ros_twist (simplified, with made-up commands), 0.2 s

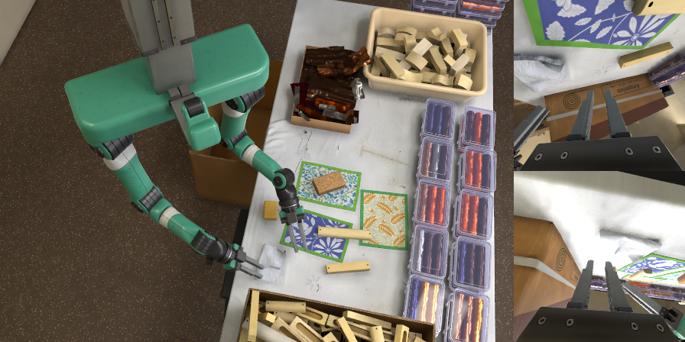R 372 91 73, 44 60 -67, -84 55 -6, 22. L 357 249 92, 82 -9 -57, 27 93 24, 21. Base. Camera 905 -159 1845, -44 20 -88, 40 92 0

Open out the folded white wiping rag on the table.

right_twist: {linear: {x: 0.081, y: 0.121, z: -0.061}, angular: {x: -0.20, y: 0.54, z: -0.13}}
right_gripper: {position: 0.022}
left_twist: {linear: {x: 0.059, y: -0.047, z: -0.018}, angular: {x: -0.19, y: 0.27, z: -0.09}}
left_gripper: {position: 0.024}
cmd_vel: {linear: {x: 0.000, y: 0.000}, angular: {z: 0.00}}
